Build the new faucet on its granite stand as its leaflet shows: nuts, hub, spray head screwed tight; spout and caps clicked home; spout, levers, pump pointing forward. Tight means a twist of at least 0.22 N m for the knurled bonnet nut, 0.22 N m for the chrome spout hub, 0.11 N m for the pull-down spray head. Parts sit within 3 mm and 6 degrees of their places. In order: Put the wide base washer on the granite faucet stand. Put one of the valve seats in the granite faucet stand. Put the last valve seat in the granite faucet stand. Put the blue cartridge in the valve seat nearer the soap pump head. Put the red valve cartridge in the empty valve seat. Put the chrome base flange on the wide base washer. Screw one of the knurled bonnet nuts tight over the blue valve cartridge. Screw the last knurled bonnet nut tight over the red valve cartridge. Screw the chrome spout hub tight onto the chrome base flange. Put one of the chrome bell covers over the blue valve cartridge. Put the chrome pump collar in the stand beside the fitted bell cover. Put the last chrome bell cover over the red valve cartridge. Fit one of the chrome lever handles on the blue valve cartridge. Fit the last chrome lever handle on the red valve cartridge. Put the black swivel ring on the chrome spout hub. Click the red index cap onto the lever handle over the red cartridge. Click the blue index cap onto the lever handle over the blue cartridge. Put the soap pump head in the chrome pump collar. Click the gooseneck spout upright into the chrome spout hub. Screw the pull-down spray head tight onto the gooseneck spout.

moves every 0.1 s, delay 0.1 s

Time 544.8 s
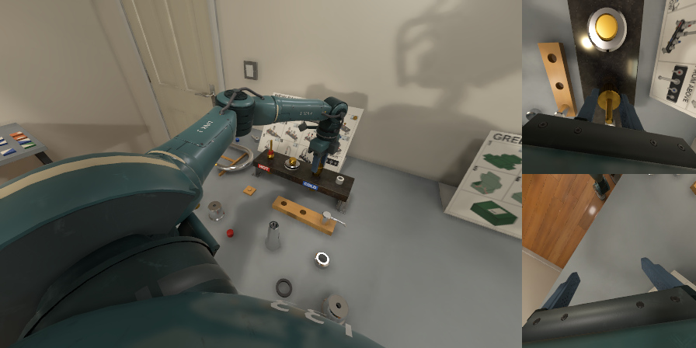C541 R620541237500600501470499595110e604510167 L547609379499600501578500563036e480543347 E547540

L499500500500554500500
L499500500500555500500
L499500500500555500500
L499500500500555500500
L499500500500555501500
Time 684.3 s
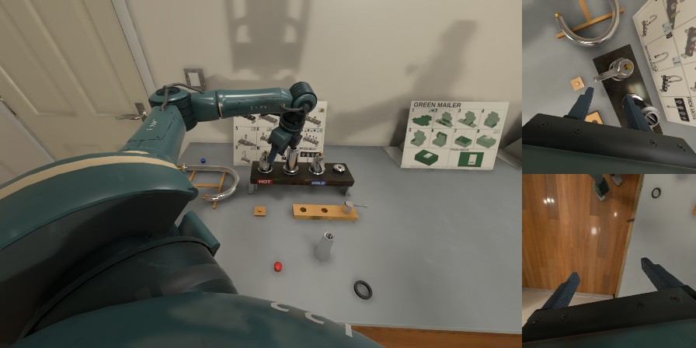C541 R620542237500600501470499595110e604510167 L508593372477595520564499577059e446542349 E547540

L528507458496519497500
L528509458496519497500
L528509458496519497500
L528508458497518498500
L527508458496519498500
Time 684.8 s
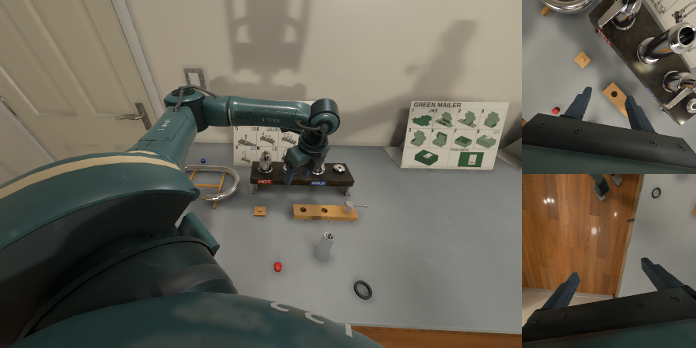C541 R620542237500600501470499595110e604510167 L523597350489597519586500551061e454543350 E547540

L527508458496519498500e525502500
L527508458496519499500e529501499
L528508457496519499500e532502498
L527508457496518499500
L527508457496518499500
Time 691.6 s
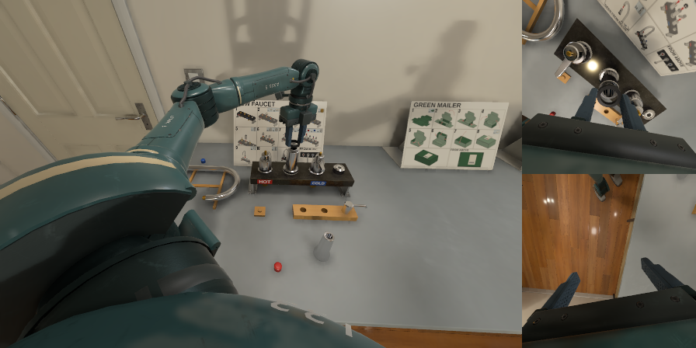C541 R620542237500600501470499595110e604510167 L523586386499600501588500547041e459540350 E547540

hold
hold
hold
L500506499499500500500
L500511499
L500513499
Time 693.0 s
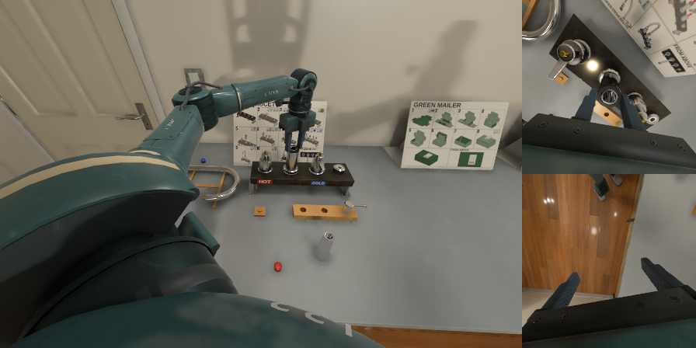C541 R620542237500600501470499595110e604510167 L523592386500600500589500546041e458542350 E547540

hold
hold
L500498499500501500500
L500488497500507501500
L498480492501515501492
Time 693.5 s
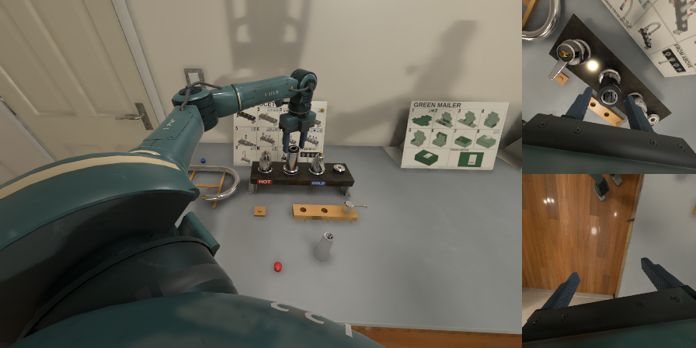C541 R620542237500600501470499595110e604510167 L523592386499600500589500546058e458542350 E547540

L496484480503525501500
L493495470504532501500
L492505464504536500492
L492511464503536500500
L492515464503537500500
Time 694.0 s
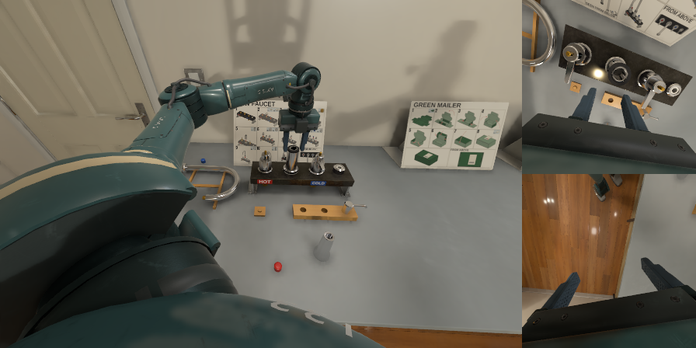C541 R620542237500600501470499595110e604510167 L521587375499600506600500502042e451541349 E547540

L493516465503537499500
L493517465503537498500
L494517465503536498500
L494518465503536498497e481503495
L494518465502536497497e481503494
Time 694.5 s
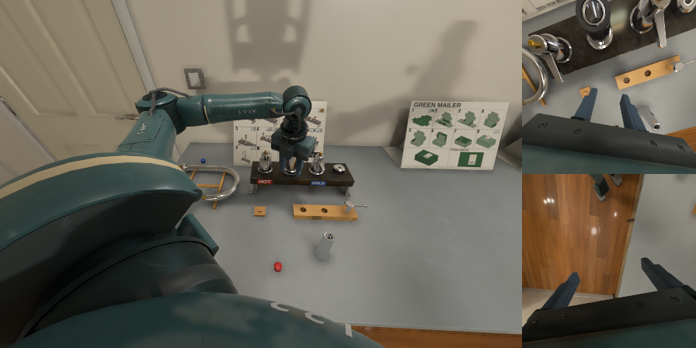C541 R620542237500600501470499595110e604510167 L518595356507599511579501439042e439545347 E547540

L494518464501537497500e481503494
L494518464501537497500
L494518463501537496500
L494518463500536496500
L493518463500536496500
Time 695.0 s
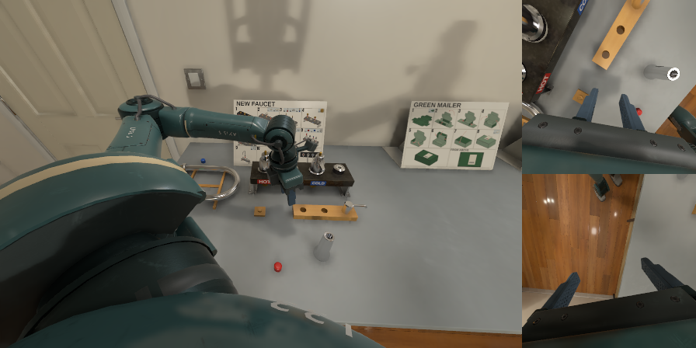C541 R620542237500600501470499595110e604510167 L515605337519598505524501403039e430547344 E547540

L493518464499537496500
L493519463499537496500
L493519464498536496500
L492521464498537496500
L492522466497536496500
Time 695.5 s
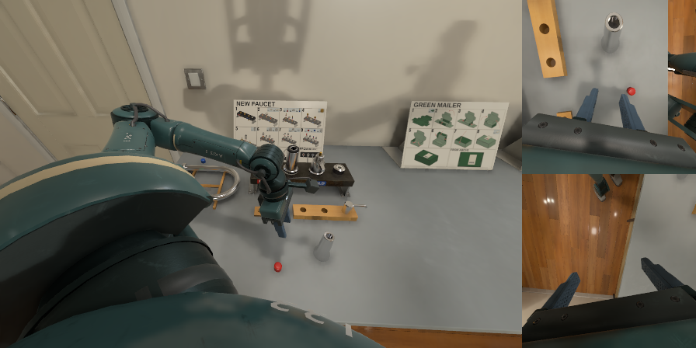C541 R620542237500600501470499595110e604510167 L511614317524596489459500409039e426550342 E547540

L493523468497535497500e510506504
L494523473497532498500
L496520483498524498500
L497515491498515499500
L498511497499508500500
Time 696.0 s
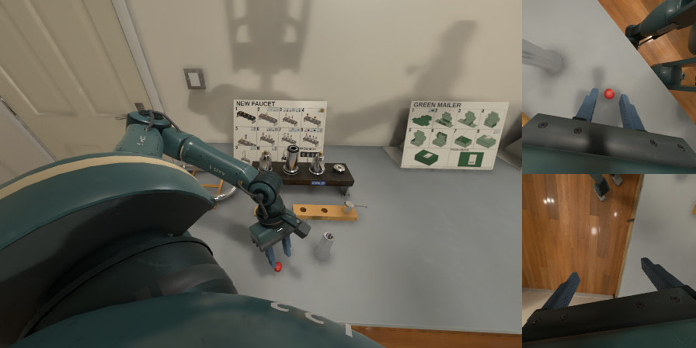C541 R620542237500600501470499595110e604510167 L508626302518594472416500446039e430553343 E547540

L499507499500503500500
L500504500
hold
hold
hold
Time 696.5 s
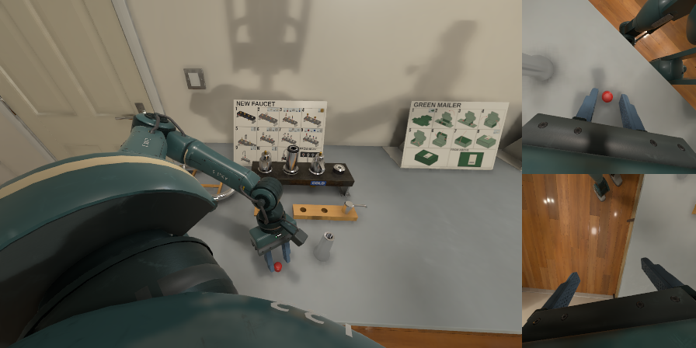C541 R620542237500600501470499595110e604510167 L507629301516594470412500453039e432555344 E547540

hold
L500509500
L500518501500501500500
L500518501
L500512500
L500506499
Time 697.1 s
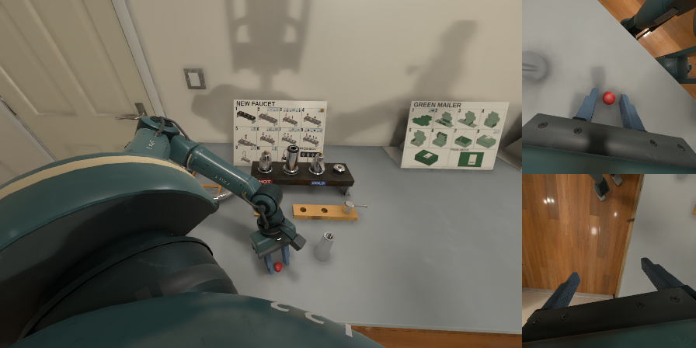C541 R620542237500600501470499595110e604510167 L507635302516594470411500454039e433557344 E547540

hold
hold
L500500501500500500492
hold
L500500500500500500492
L500500500
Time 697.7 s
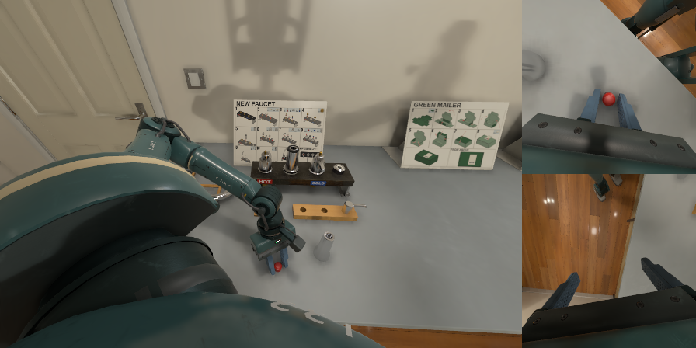C541 R620542237500600501470499595110e604510167 L507636302516594470411500454031e433557344 E547540

L500500500500500500492
hold
L500500500500500500492
hold
hold
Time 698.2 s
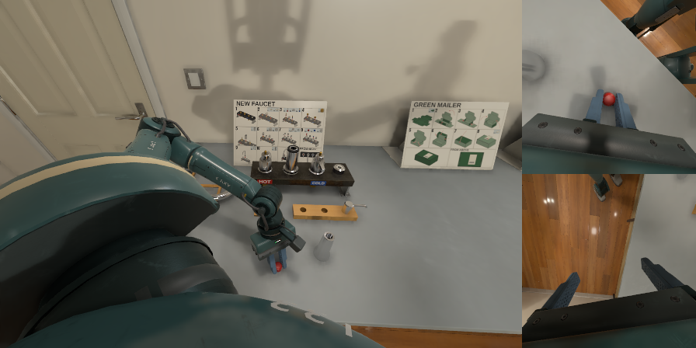C541 R620542237500600501470499595110e604510167 L507636302516594470411500454021e433557344 E547540

hold
L499487507500499500500
L499474515500498500500
L498467527500497500500
L497468537500496500500
L496469544499496500500
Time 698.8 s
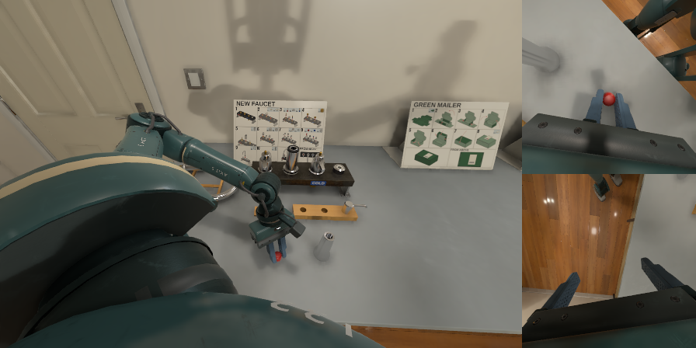C541 R620542237500600501470499595110e604510167 L507627308517594471413500451021e428553343 E547540

L496470546499496500500
L496471547500496500500
L496472548501496501500
L496473548501496501500
L496473547500496500500
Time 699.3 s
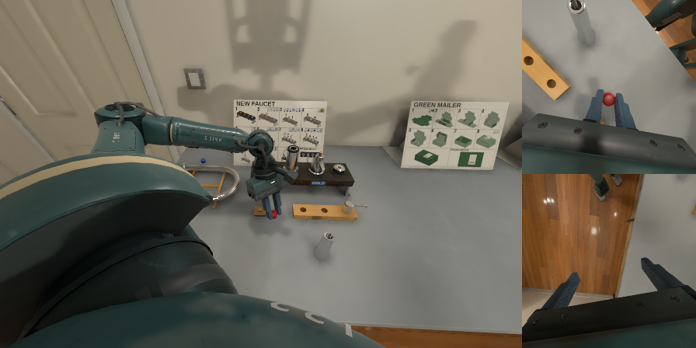C541 R620542237500600501470499595110e604510167 L504612332519594472417500445021e421548339 E547540

L496473547500496500500
L496473548500496500500
L496473548500496500500
Re500500500 L496474547501496500500e512493507
L496474548501496500500e516492508
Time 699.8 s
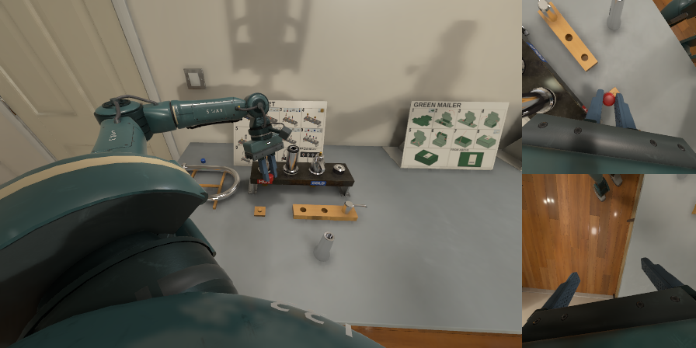C541 R620542237500600501470499595110e604510167 L502597357521594473421500439021e423546340 E547540

L496476548501496501500e519494509
L496481547500496501500e522495509
L497486544501496500500
L497497531501497500500
L498506517
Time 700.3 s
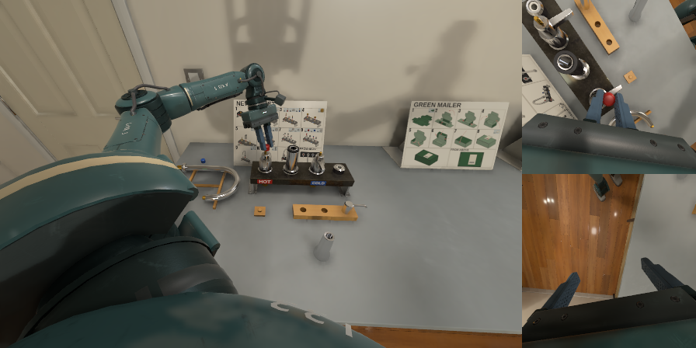C541 R620542237500600501470499595110e604510167 L500586382523594474425500433021e433542345 E547540

L499510507
L500508503
hold
hold
hold
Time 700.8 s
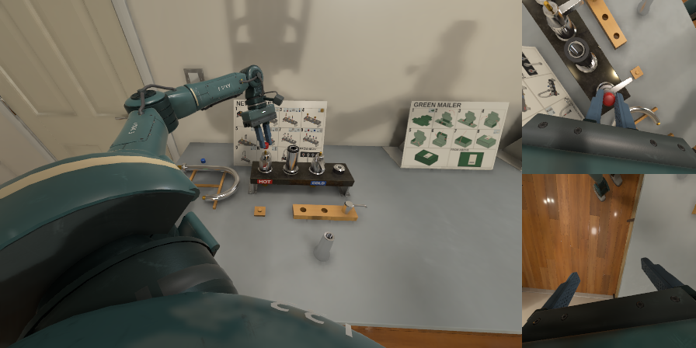C541 R620542237500600501470499595110e604510167 L499589386523594475426500433021e435543346 E547540

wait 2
L500506499
L500512499
L500513499
L500510500
L500509500
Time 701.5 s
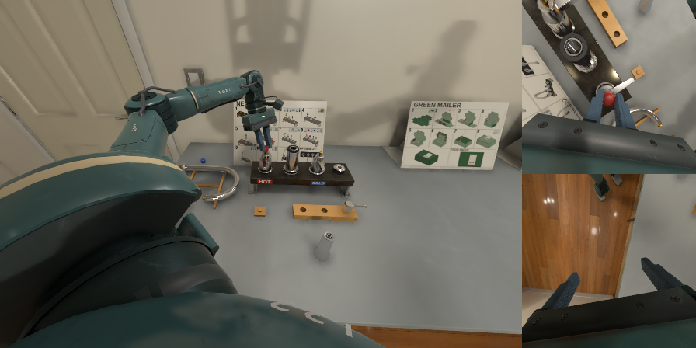C541 R620542237500600501470499595110e604510167 L499593386523594475426500432021e435544346 E547540

L500511500
L500511499
L500510499
L500511499
L500511499499500501500
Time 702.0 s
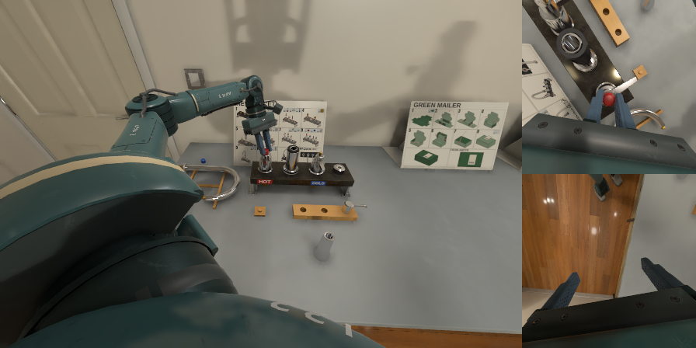C541 R620542237500600501470499595110e604510167 L499595387524594476426501432021e435545346 E547540

hold
hold
L500504499
L500499499
L500497499
hold
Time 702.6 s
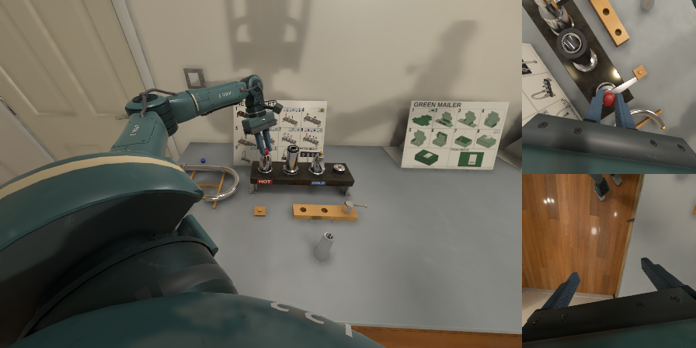C541 R620542237500600501470499595110e604510166 L499595386523594476427501432021e435545345 E547540

hold
hold
L500497499499500500517
hold
hold
hold
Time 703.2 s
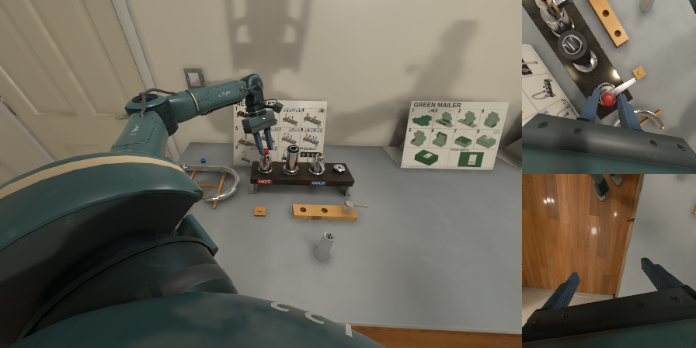C541 R620542237500600501470499595110e604510167 L499594386524594475427501432037e435545346 E547540

L499500500
L498491501500498500500
L495482503500495500500
L484487510499486499500
L471499517498477499503
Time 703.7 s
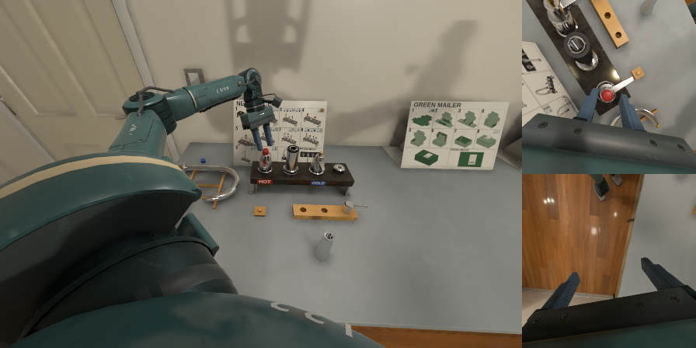C541 R620542237500600501470499595110e604510167 L498590387525594476430500428038e434544345 E547540

L462509522498472498500
L460514524499469497500
L460517524499468497500
L460518523499469497500
L460519524500469497500
